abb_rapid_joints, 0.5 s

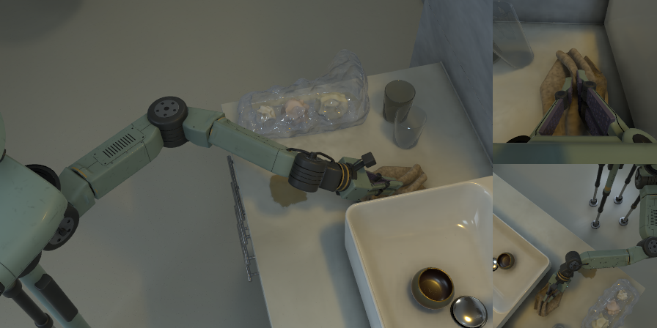R joints 5 86 83 87 140 61 -59, 756 -565 830, 61 -57 -55, -68 -73 0, 5. Torso joints 528. Camera -52 -784 2127, 44 35 -83, 55 -83 -6
MoveAbsJ [4.9,86.3,83.3,87.1,139.6,60.6,-58.6], vmax, fine, tool0;
g_MoveTo 5.3;
Set_torso [527.9];

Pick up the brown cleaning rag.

MoveAbsJ [2.9,88.7,81.3,90.8,136.8,63.8,-57.9], vmax, fine, tool0;
g_MoveTo 0.0;
